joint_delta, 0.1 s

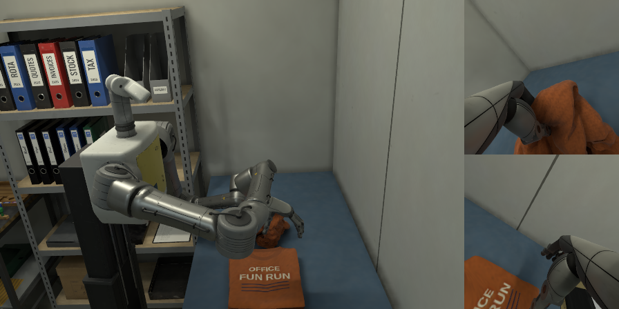R joints 73 32 -69 107 -137 91 -94, 562 18 280, 0 0 -100, 100 0 0, 104, tips 9 -10 133, 25 112 135, 7 113 135, -11 113 131. L joints -4 15 -15 120 -29 -97 67, 465 381 143, 8 12 -99, -54 -83 -14, 6, tips 15 -32 135, 25 -53 135, 8 -54 136, -12 -52 132. Torso joints 862. Base. Camera 606 -1126 1077, -16 90 -40, 99 14 -7

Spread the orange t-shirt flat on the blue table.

R500500500500499500500500 L511526487540490496465495t507453478i494523488m498514492r500507497
